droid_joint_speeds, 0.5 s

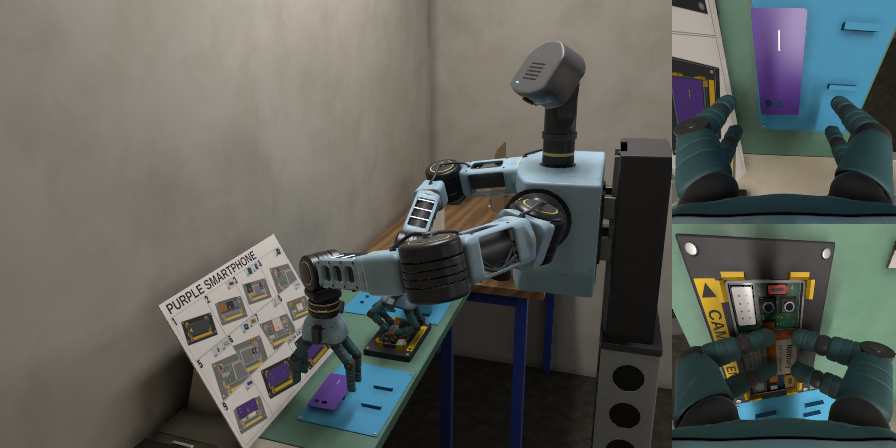R joints 84 11 -106 103 -112 75 -84, 395 33 821, 20 0 -98, 98 1 20, 13, tips 19 -15 111, 19 14 109, -19 14 109, -19 -14 110. L joints 105 72 -120 111 -91 74 -141, 429 337 869, 1 0 -100, -100 -4 -1, 95, tips 19 55 131, 19 -56 132, -19 -56 132, -19 56 132. Torso joints 672. Base. Camera -43 1345 1512, 38 -88 -29, -92 -39 -4

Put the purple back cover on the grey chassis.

[0.23, 0.62, 0.15, 0.50, 0.32, 0.12, -0.24, 0.88, 0.000, 0.026, -0.016, 0.000, 0.000, 0.000, 0.000, 0.000, 0.000, 0.000, 0.026, -0.019, -0.10, -0.27, -0.12, -0.07, -0.04, -0.23, 0.20, 0.48, 0.000, -0.033, -0.024, 0.000, 0.038, -0.028, 0.000, 0.038, -0.028, 0.000, -0.039, -0.028, 0.004, 0.000, 0.000, 0.000]
